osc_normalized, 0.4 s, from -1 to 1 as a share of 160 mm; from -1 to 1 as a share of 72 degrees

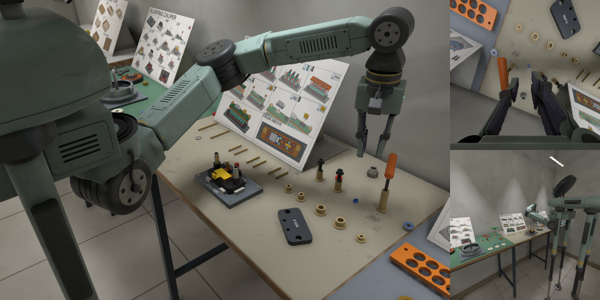R 717 -212 156, 1 0 -100, -45 89 -1, 24. Base. Camera 87 -585 572, 48 71 -52, 81 -59 -5

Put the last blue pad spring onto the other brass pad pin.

[-0.024, 0.060, -0.382, 0.003, 0.004, 0.009, 0.60, 0.000, 0.000, 0.000]
